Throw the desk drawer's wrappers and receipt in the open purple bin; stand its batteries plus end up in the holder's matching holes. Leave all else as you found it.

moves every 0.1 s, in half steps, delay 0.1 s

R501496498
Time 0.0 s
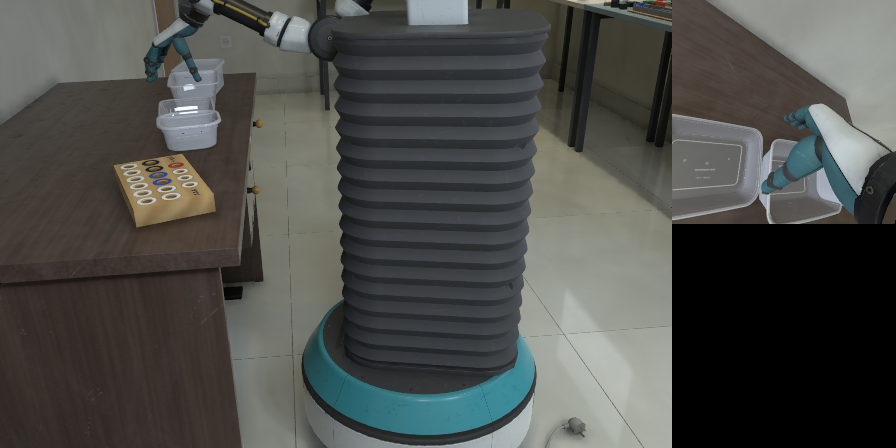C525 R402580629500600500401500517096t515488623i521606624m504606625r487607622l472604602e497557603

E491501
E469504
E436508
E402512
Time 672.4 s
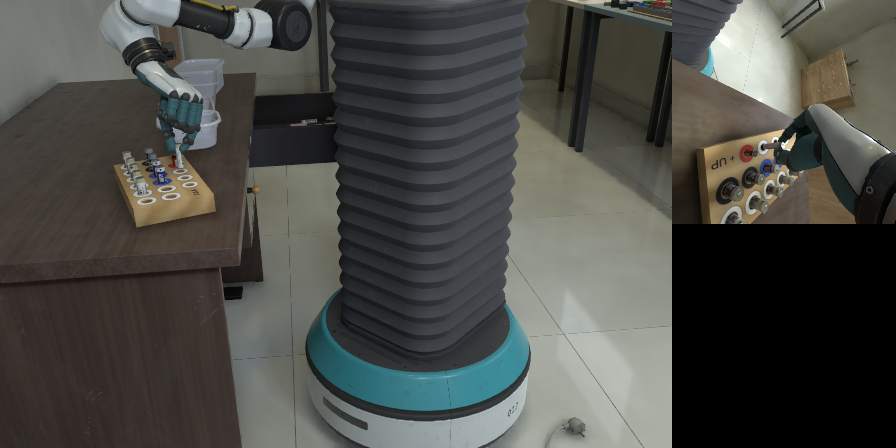C525 R430584510488594468594500466000t516537624i516558625m506544566r490542559l479541553e472545579

hold
Rt500503499m500500501
hold
hold
R502496499
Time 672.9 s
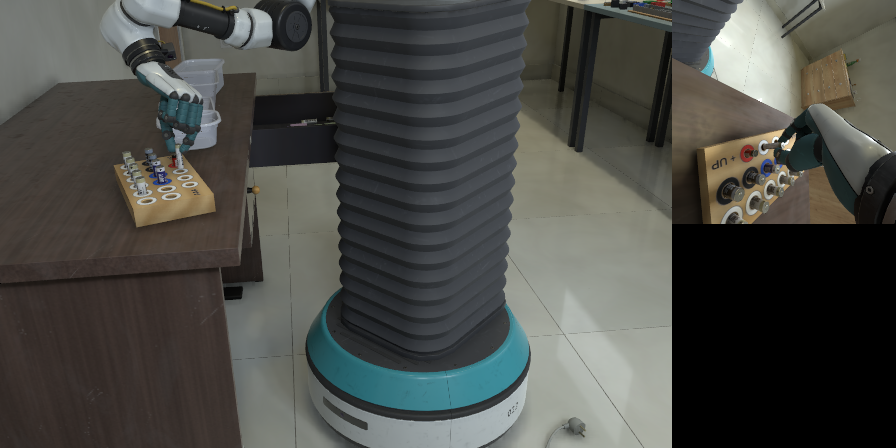C525 R430584510488594468594500466000t515536624i516558625m506544567r490542559l479541553e472545579

R501496497
hold
R501498497
R502502499
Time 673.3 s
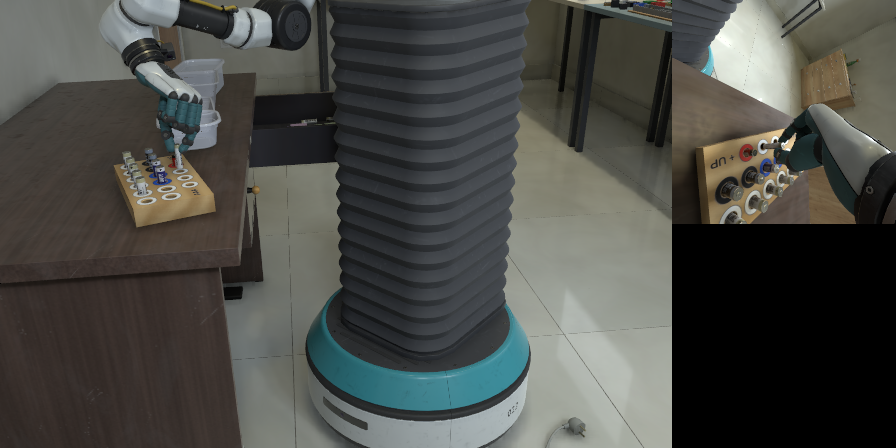C525 R430584510488594468594500466000t515536624i516558625m506544567r490542559l479541553e472545579

R503504501
R503506501
R503506501
hold
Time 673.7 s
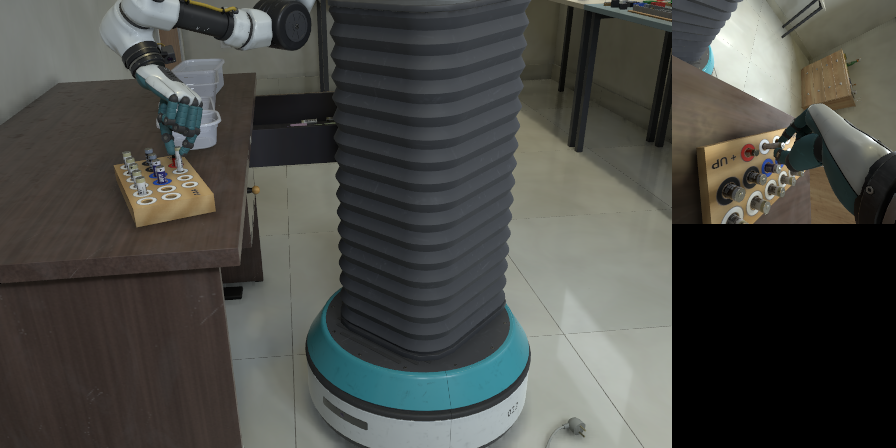C525 R430586510488594468594500466000t515536624i516558625m506544567r490542559l479541553e472545579

hold
hold
R501504502
R501510502
R501512502
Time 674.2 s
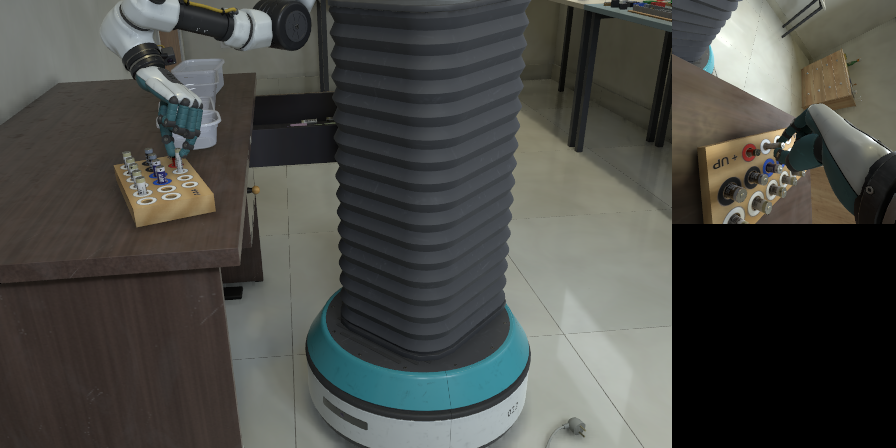C525 R430587510488594468594500466000t515536624i516558625m506544567r490542559l479541553e472545579

R500510500
R501508502
R503506501
hold
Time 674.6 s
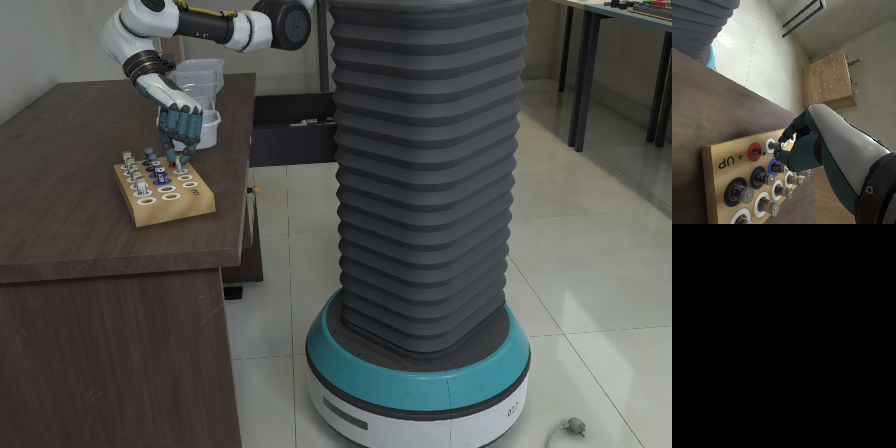C525 R429590510488594468594500466000t515536624i516558625m506544567r490542559l479541553e472545579

hold
R502496499
Rt499504499
hold
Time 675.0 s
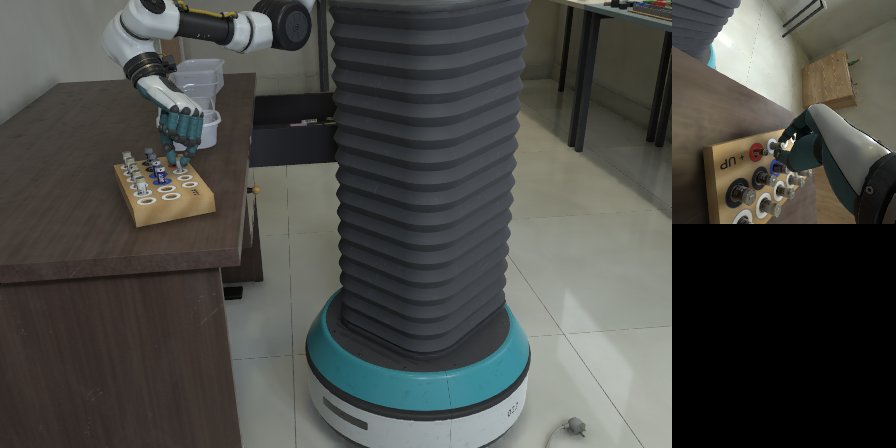C525 R429590510488594468594500466000t515536624i516558625m506544567r490542559l479541553e472545579

Rt500502499i501498499
Rt501500500i500499500
R503492501t501498500i500502500
R503488501t500497500i499502500
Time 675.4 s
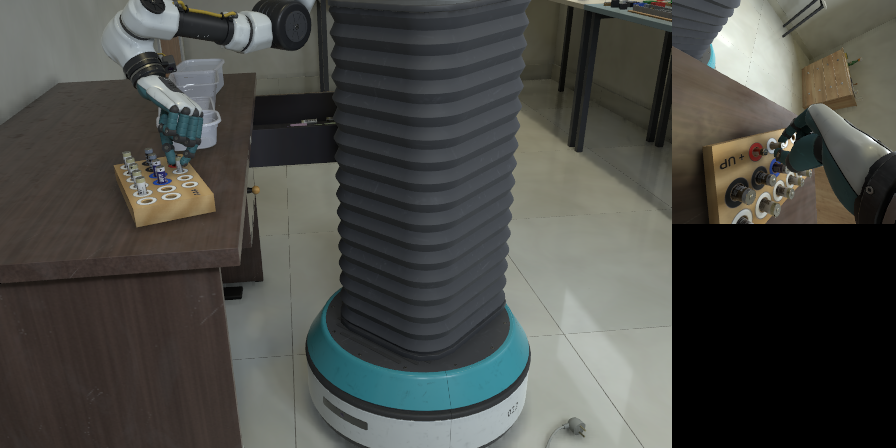C525 R429590510488594468594500466001t515535624i516559625m506544567r490542559l479541553e472545579

R503480501t500498500
R502472499t500498500m500500501r500499501l500500501
R502466499i500501500m500499503r500498503l500499503
R502464499i500502500m500499505r500498503l500499504
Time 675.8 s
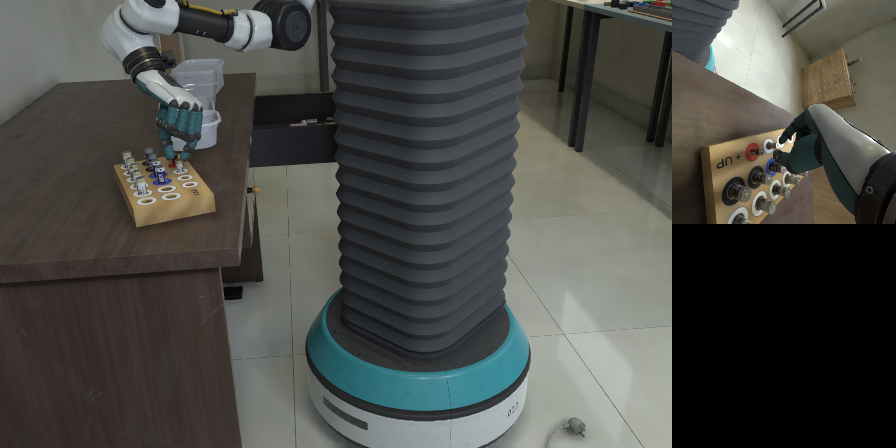C525 R429585510488594468594500466005t515533624i516560625m506544568r490541560l478540555e472545579

R503470501t500499500m500500505r500498503l500499504
R503482501m500500503r500500502
Rm500500502r500500502
Rr500500502l501500501
